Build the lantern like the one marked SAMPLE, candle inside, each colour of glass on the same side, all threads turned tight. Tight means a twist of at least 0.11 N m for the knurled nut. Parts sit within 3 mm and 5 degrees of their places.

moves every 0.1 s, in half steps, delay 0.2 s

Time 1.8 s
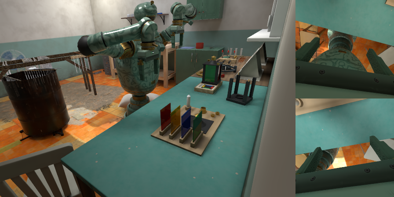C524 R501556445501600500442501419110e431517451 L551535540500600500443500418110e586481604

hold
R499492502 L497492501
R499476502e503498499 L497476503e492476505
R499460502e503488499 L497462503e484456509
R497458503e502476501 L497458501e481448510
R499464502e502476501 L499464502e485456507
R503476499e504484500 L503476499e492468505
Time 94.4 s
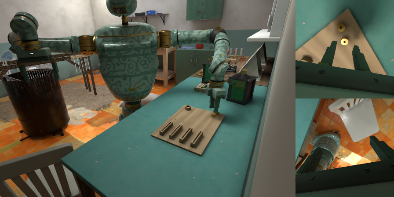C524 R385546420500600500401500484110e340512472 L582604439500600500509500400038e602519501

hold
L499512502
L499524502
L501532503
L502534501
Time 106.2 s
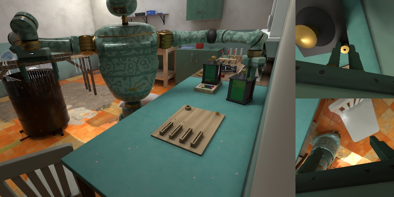C524 R385546420500600500401500484110e340512472 L642577473500600500506500400019e607521536

L499498502500606500500
L499498502500606500500
L499498502500608500500
L499498502500606500500
L499498502500606500500
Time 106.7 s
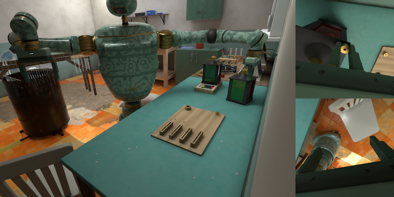C524 R385546420500600500401500484110e340512472 L642578473500600500418500443019e607521536

L499498502500608500500
L499498502500608500500
L499498502500606500500
L499498502500606500500
L499498502500606500500
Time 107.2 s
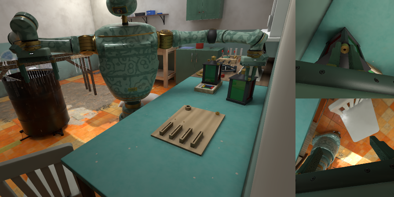C524 R385546420500600500401500484110e340512472 L641578473500600500413500550019e607521536

L499498502500606500500
L500498500500606500500
L502498501500598500510
L502498501500554500500
L499498502500502500500
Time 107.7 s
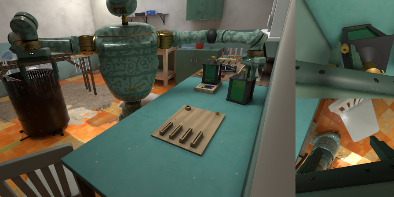C524 R385546420500600500401500484110e340512472 L642577473500600500489500599029e607521536

L497500501500450500500
L499500502500412500500
L500500500500398500500
L500500500500398500500
L500500500500398500500
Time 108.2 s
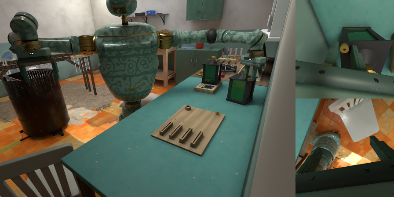C524 R385546420500600500401500484110e340512472 L642577473500600500439500579029e607521536

L499498502500398500500
L499498502500398500500
L500498500500396500500
L500500500500396500500
L500500500500396500500
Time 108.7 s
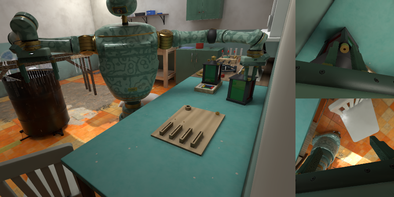C524 R385546420500600500401500484110e340512472 L642577473500600500400500492029e607521536

L499498502500396500500
L499498502499398502500
L500500500499396502500
L500500500500396500500
L500500500500398500500
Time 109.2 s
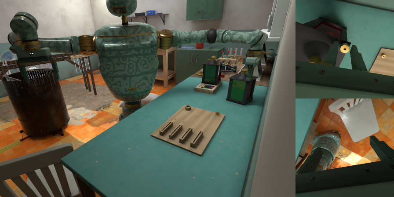C524 R385546420500600500401500484110e340512472 L642577473500600500453500412029e607521536

L499498502500398500500
L499498502500396500500
L500498500500396500500
L500500500500396500500
L500500500500404500472
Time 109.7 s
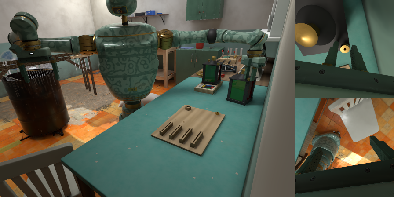C524 R385546420500600500401500484110e340512472 L642577473500600500548500412029e607521536

L500498500500434500500
L499498502500468500500
hold
hold
L499500502500500500500
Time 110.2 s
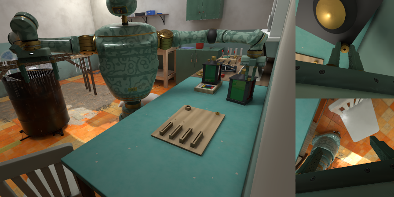C524 R385546420500600500401500484110e340512472 L642577473500600500586500448019e607521536

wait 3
L499500502500546500500
L499500502500592500500
L499500502500604500500
L499500502500606500500
L499500502500608500500
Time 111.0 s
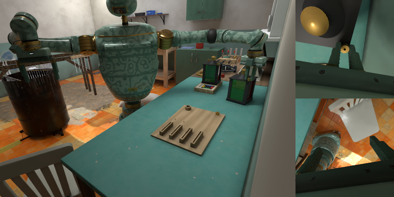C524 R385546420500600500401500484110e340512472 L642577473500600500546500411019e607521536

L499500502500606500500
L499500502500606500500
L499500502500608500500
L499500502500606500500
L499500502500606500500
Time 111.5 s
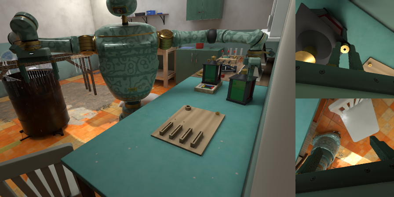C524 R385546420500600500401500484110e340512472 L642577473500600500448500415019e607521536

L499500502500606500500
L499500502500606500500
L499500502500606500500
L499500502500608500500
L499500502499606502500
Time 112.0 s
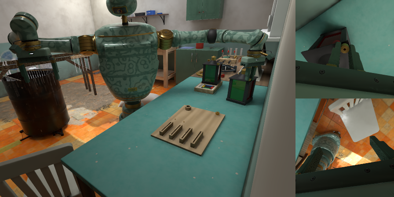C524 R385546420500600500401500484110e340512472 L642577473500600500400500500019e607521536

L499500502499606502500
L499500502500606500500
L499500502500606500500
L499500502500604500500
L499500502500596500510
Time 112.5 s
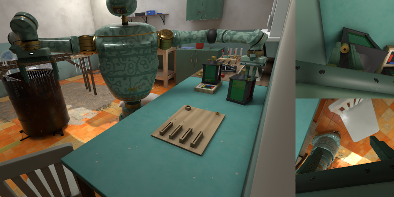C524 R385546420500600500401500484110e340512472 L642578473500600500449500586019e607521536

L499500502500554500509
L500498500500502500500
L500498500500450500500
L500498500500414500500
L500498500500400500500
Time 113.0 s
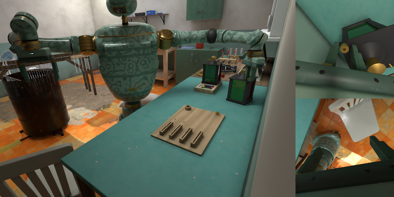C524 R385546420500600500401500484110e340512472 L642578473500600501473499596028e607521536

L500500500500398500500
L500500500500396500500
L499500502500396500500
L499498502500396500500
L500498500500396500500
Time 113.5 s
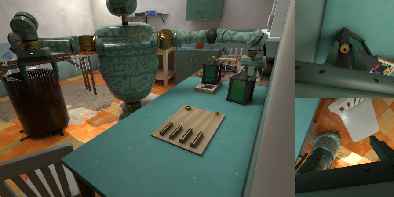C524 R385546420500600500401500484110e340512472 L642578473500600500405500531028e607521536

L500500500500396500500
L499500502500396500500
L499498502500398500500
L500498500500398500500
L500500500500396500500
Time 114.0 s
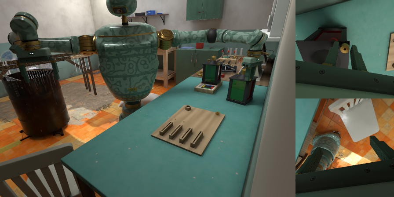C524 R385546420500600500401500484110e340512472 L642577473500600500422500437028e607520536

L500500500499396502500
L500498500499398502500
L499498502500398500500
L499500502500398500500
L500500500500398500500
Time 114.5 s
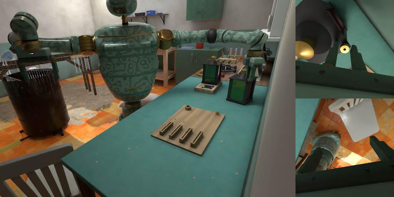C524 R385546420500600500401500484110e340512472 L642577473500600500511500401028e607520536

L500500500500396500500
L500500500500402500472
L499498502500434500500
L499498502500470500500
L499498502500490500500
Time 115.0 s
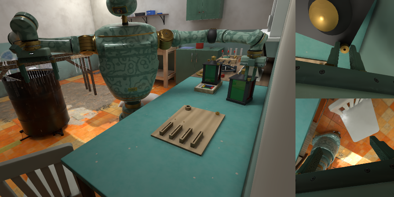C524 R385546420500600500401500484110e340512472 L642578472500600500583500445019e607520536

hold
hold
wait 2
L499498502500546500500
L499498502500590500500
L499498502500604500500
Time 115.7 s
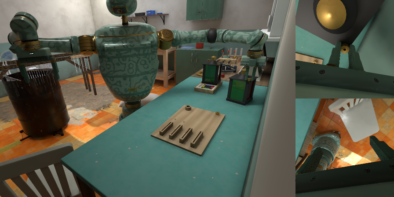C524 R385546420500600500401500484110e340512472 L642578472500600500577500436019e607520536

L499498502500606500500
L499498502500606500500
L499498502500608500500
L499498502500606500500
L499498502500606500500
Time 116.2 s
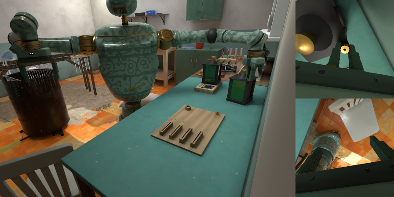C524 R385546420500600500401500484110e340512472 L642578472500600500487500401019e607520536

L499498502500606500500
L499498502500608500500
L499498502500606500500
L499498502500604500500
L499498502499606502500
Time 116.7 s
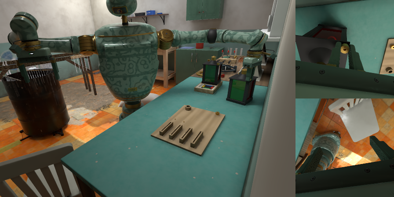C524 R385546420500600500401500484110e340512472 L642578472500600501408501460019e607520536

L499498502499606502500
L499498502500606500500
L499498502500606500500
L499498502500606500500
L499498502500606500500
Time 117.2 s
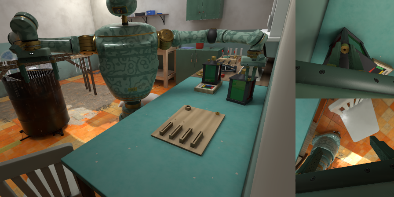C524 R385546420500600500401500484110e340512472 L642578472500600500418500557019e607520536

L499498502500606500500
L499498502498598499510
L499498502500554500500
L499498502500500500500
L500500500500450500500
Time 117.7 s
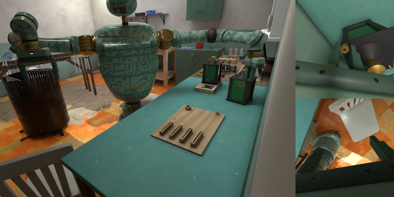C524 R385546420500600500401500484110e340512472 L642578473500600501489499599029e607520536

L500500500500414500500
L500500500500400500500
L499498502500396500500
L500498500500396500500
L500498500500396500500
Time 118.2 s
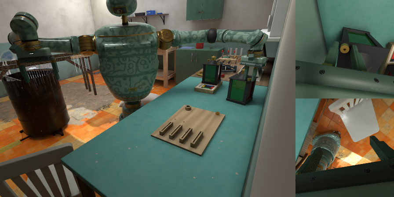C524 R385546420500600500401500484110e340512472 L642578473500600500424500565029e607520536

L500500500500396500500
L499500502500396500500
L499500502500396500500
L500498500500398500500
L500498500500396500500
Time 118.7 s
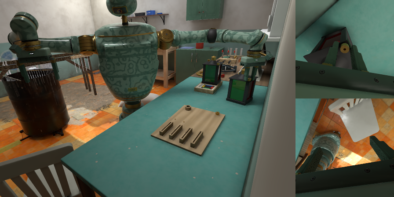C524 R385546420500600500401500484110e340512472 L642578473500600500404500471029e607520536

L500500500500396500500
L499500502500396500500
L499500502500396500500
L500498500500396500500
L500498500500396500500
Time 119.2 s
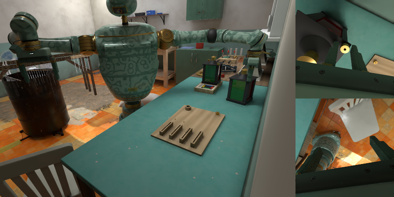C524 R385546420500600500401500484110e340512472 L642578473500600501472501404029e607520536

L500500500500398500500
L499500502498396499500
L499498502498396499500
L500498500500404500471
L500500500500436500500
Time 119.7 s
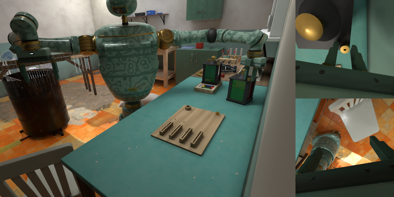C524 R385546420500600500401500484110e340512472 L642578473500600500566500425029e607520536

L500500500500468500500
hold
L500500500500498500500
hold
hold
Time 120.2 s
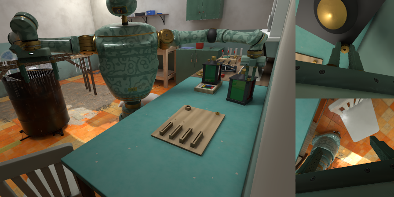C524 R385546420500600500401500484110e340512472 L642577473500600500586500449019e607520536

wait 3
L500502500
hold
hold
L500502500500546500500
L500502500500592500500
L500502500499604502500
L500502500499608502500
L499502502500608500500
L499502502500608500500
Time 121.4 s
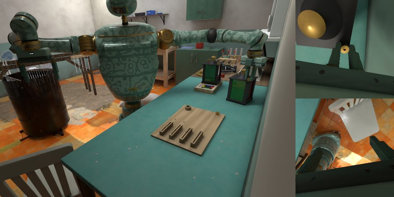C524 R385546420500600500401500484110e340512472 L642577472500600500539500408019e607520536

L499502502500606500500
L499502502500606500500
L499502502500608500500
L499502502500606500500
L501502503500606500500
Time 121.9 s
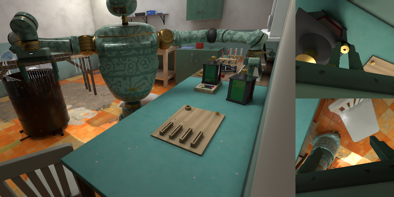C524 R385546420500600500401500484110e340512472 L642578472500600500441500419019e607520536

L501502503500608500500
L501502503500608500500
L501502503500606500500
L501502503500606500500
L501502503500604500500
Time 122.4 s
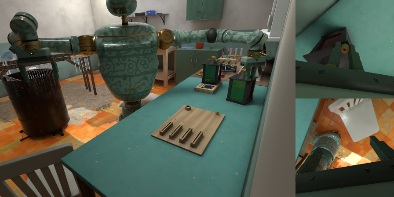C524 R385546420500600500401500484110e340512472 L642578472500600500400500509019e607520535

L501502503500608500500
L501502503500608500500
L503502503500604500500
L503502503500596500510
L503502503500554500500
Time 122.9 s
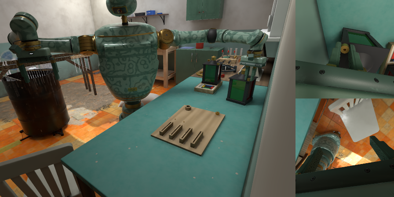C524 R385546420500600500401500484110e340512472 L641578472500600500456500590019e607520535

L502500501500504500500
L500498500500450500500
L500498500500412500500
L499498502501398498500
L499500502501398498500
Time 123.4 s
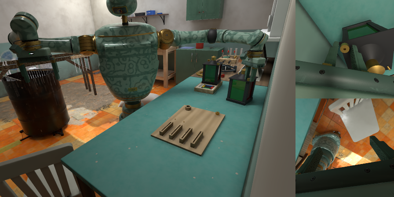C524 R385546420500600500401500484110e340512472 L642578473500600500463499593029e607520535

L500500500500396500500
L500498500500396500500
L499500502500398500500
L499500502500398500500
L500498500500398500500
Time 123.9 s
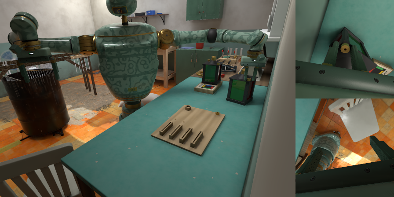C524 R385546420500600500401500484110e340512472 L642578473500600500402500520029e607520536

L500498500500396500500
L500500500500398500500
L499500502500396500500
L499500502500398500500
L500498500500396500500
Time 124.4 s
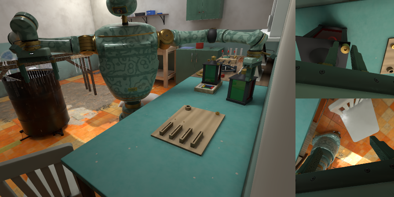C524 R385546420500600500401500484110e340512472 L642578473500600501430501429029e607520536

L500498500500398500500
L500500500500398500500
L500500500500398500500
L499500502500396500500
L499498502498398499500
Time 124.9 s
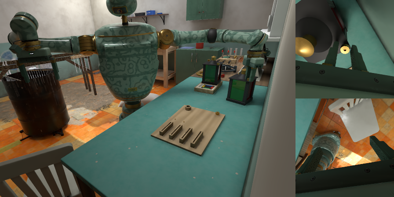C524 R385546420500600500401500484110e340512472 L642578473500600501522501402029e607520535

L500498500498404499472
L500498500500434500500
L498500499500470500500
L498500499500490500500
hold
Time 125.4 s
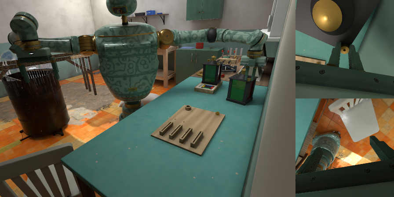C524 R385546420500600500401500484110e340512472 L642578473500600500585500447019e607519536

hold
L500500500500546500500
L500500500500592500500
L498500499500604500500
L498500499500606500500
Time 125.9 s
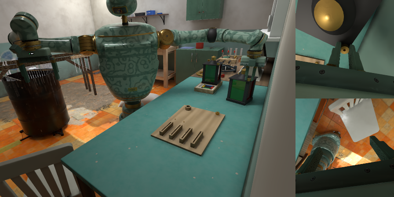C524 R385546420500600500401500484110e340512472 L642578473500600500572500430019e607519536

L498500499500606500500
L497500501500608500500
L497500501500608500500
L499500502500606500500
L499500502500608500500
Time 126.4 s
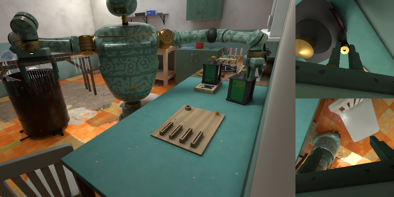C524 R385546420500600500401500484110e340512472 L642578472500600500478500403019e607520536

L499500504500606500500
L500500504500604500500
L500500504500606500500
L500500504500606500500
L502500505500600500500
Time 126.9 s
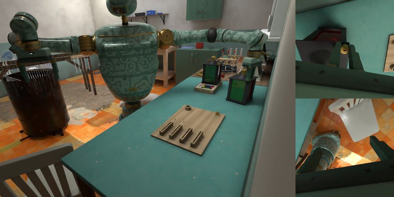C524 R385546420500600500401500484110e340512472 L641578472500600500405500469019e607520536

L502500505501576498500
L502500505503550499500
L502500505503538499500
L502500505501534498500
L502500505500534500500
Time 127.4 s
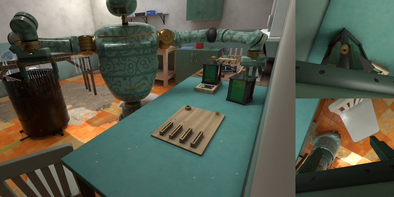C524 R385546420500600500401500484110e340512472 L641578472500600500409500540019e607520536

L502500505500540500500
L505500504501564498500
L505500504501592498500
L503500503501602498500
L503500503501596498510
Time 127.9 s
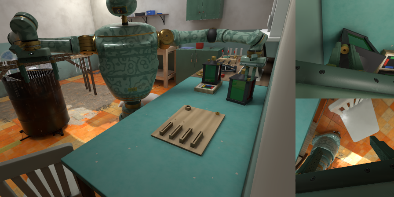C524 R385546420500600500401500484110e340512472 L641578472500600500439500579019e607520536

L503500503501554498500
L502500501500502500500
L500498500500450500500
L499498502500412500500
L501500503500398500500
